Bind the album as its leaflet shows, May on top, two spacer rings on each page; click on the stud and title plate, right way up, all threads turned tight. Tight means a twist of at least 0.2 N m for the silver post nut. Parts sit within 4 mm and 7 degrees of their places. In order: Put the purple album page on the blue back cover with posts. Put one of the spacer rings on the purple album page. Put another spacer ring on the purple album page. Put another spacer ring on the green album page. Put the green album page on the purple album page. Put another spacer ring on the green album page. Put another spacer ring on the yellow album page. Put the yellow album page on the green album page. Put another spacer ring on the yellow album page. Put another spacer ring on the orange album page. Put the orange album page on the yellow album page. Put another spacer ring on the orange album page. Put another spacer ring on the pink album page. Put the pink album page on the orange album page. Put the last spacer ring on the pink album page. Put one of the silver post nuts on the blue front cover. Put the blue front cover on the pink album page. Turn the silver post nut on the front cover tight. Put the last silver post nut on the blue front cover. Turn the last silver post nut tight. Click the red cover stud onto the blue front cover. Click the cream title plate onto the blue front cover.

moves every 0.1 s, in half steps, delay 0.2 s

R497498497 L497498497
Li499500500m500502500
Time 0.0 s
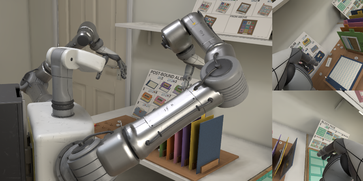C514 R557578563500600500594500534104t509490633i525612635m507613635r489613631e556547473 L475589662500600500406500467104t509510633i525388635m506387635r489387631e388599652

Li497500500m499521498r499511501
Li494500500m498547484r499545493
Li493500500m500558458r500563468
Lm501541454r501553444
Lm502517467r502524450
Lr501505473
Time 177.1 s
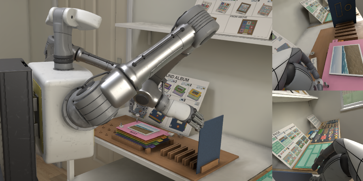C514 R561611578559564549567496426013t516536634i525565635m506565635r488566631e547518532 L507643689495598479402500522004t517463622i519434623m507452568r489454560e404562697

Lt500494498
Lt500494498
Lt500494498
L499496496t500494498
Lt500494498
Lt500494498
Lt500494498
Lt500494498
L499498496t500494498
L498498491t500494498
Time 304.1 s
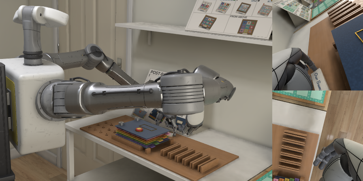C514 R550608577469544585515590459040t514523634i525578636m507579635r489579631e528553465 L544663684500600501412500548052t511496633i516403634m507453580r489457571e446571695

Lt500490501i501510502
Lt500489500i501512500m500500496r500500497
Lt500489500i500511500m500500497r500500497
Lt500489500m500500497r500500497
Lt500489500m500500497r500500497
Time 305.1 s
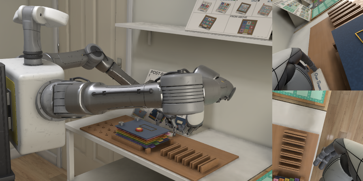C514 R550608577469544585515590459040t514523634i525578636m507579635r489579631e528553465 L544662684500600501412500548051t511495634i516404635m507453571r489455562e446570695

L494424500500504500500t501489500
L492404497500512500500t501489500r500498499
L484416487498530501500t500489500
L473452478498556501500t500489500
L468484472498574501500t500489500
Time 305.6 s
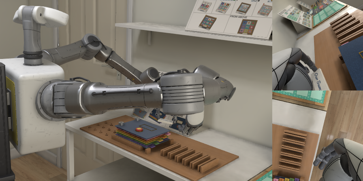C514 R550608577469543585515590459040t514523634i525578636m507579635r489579631e528553465 L542642682501600501418500557052t511495634i516404635m507452568r489453560e443558696

L466500469498580501500t500489500
L466504469498578501500t500489500
L465502472498578501500t500489500
L468502472500580503500t500489500
L469504473500580503500t500489500
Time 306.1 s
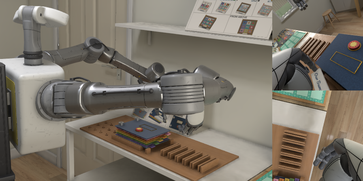C514 R550608577469544584515590459040t514523634i525578636m507579635r489579631e528553465 L534641675502600500476500597052t511495634i516404635m507452568r489453560e449564692

L475504477500580503500t500489500
L477502480500580503500t500489500
L479502481501580502500t500489500
L480502483501578502500t500489500e550512442
L481500484500578503500t500489500e546502440
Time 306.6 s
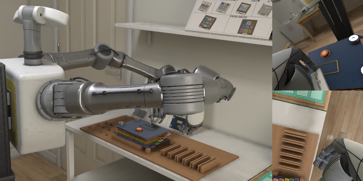C514 R550608577469544585515590459040t514523634i525578636m507579635r489579631e528553465 L528641669502600500550500587052t511495634i516404635m507452568r489453560e462569681

L483500486501580502500t500489500e543500445
L483500486501580502500t500489500
L483500486501580502500t500489500
L484500487501580502500t500489500
L484500487501578502500t500489500
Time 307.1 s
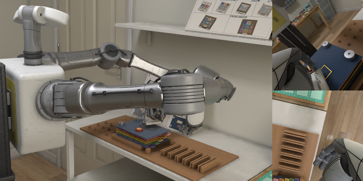C514 R550608577469544585515590459040t514523634i525578636m507579635r489579631e528553465 L524642665501600499595499530052t511495634i516404635m507452568r489453560e469564670

L485500489503578500500t500489500
L487500490503580500500t500489500
L487500490501578502500t500489500e503456476
L488498489501572502500t500489500e500456479
L489498491500560500500t500489500e497464487
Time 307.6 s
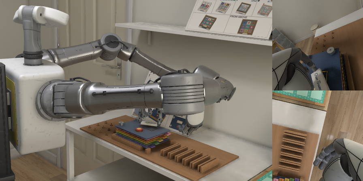C514 R550608577469544585515590459040t514523634i525578636m507579635r489579631e528553466 L521642663500600500590500457052t511495634i516404635m507452568r489453560e470551664

L490498495500544500500t500489500
L493498498500526500500t500489500
L496498498500510500500t500489500
Lt500489500
Lt500489500
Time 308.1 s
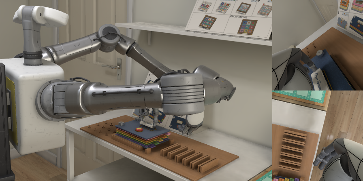C514 R550608577469544585515590459040t514523634i525578636m507579635r489579631e528553466 L519642661500600500569500428052t511495634i516404635m507452568r489453560e469544663

Lt500489500
L497502500500500500500t500489500
L498510501t500489500
L498512501t500489500
L498508501500498500500t499489500
L497506500500496500500t499489500
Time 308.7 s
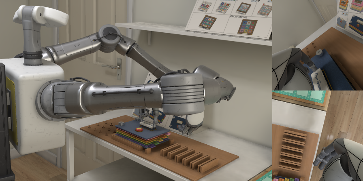C514 R550608577469544585515590459040t514523634i525578636m507579635r489579631e528553466 L519644661500600500569500428052t511495634i516404635m507452568r489453560e470546662

L497506500t499489500
L497506500t499489500
L497504500500504497500t499489500
L497502500499508498500t499489500
L496502501500510500500t499489500
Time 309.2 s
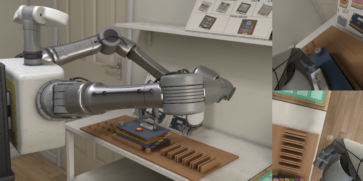C514 R550608577469544585515590459040t514523634i525578636m507579635r489579631e528553466 L519646661500600500570500429052t511495634i516404635m507452568r489453560e470547662

Lt499489500
L497500500500500500500t499489500
L498498501500498500500t499489500
L496498501500496500500t499489500
L496498501500496500500t499489500
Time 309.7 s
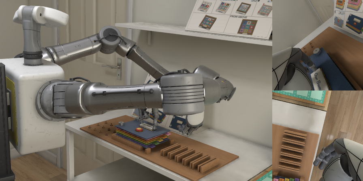C514 R550608577469544585515590459040t514523634i525578636m507579635r489579631e528553466 L519646661500600500567500426052t511495634i516404635m507452568r489453560e470546662

Lt499489500
Lt499489500i501511500
L497498500t499489500
Lt499489500
Lt499495500i500505500
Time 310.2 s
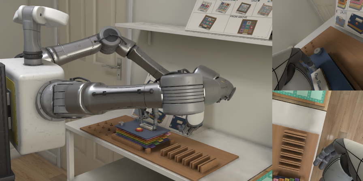C514 R550608577469544585515590459040t514523634i525578636m507579635r489579631e528553466 L519646661500600500569500427052t511495634i516404635m507452568r489453560e470546663

Lt500499500i499500500
Lt500501500i500499500
hold
Lt500501500i500499500
Lt500501500
Lt499504500i500496500
